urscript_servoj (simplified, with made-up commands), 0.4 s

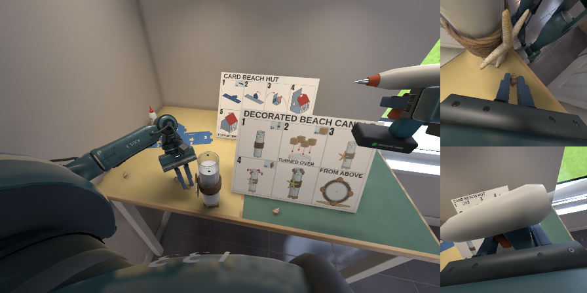R joints 62 43 -41 125 39 -81 -136, 539 -154 392, 87 24 -43, 26 -96 0, 55. L joints 22 52 -26 95 -92 100 -104, 368 288 64, -29 -46 -84, -81 59 -4, 15. Torso joints 473. Base. Camera 104 36 566, 65 32 -69, 44 -90 0
right: servoj([1.0806, 0.7545, -0.7098, 2.1810, 0.6741, -1.4188, -2.3734])
right: rq_move(127)
left: servoj([0.3788, 0.9110, -0.4506, 1.6517, -1.6020, 1.7426, -1.8091])
left: rq_move(221)
set_torso([0.473])
set_base([0.000, 0.000, 0.0000])

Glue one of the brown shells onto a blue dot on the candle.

right: servoj([1.0825, 0.7541, -0.7088, 2.1822, 0.6759, -1.4216, -2.3725])
right: rq_move(133)
left: servoj([0.3855, 1.0566, -0.3233, 1.7754, -1.2565, 1.7577, -1.7729])
left: rq_move(227)
set_base([0.000, 0.000, 0.0001])
